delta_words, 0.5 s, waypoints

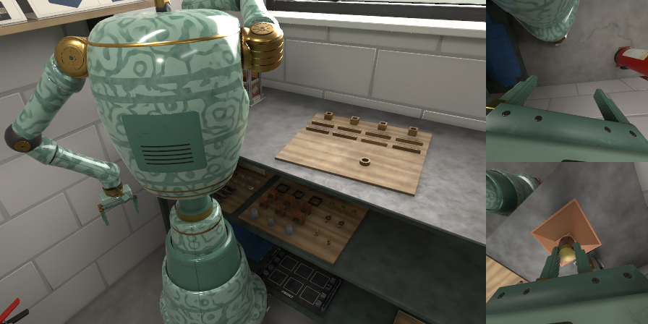R -201 383 1375, 0 100 0, -48 0 88, 27. L -526 851 971, -1 100 0, -84 0 -55, 110. Base. Camera 1497, -3 54 84, 100 6 0

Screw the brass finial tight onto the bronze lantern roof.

R up 2 ccw 11 open 11 L right 0 B500500500
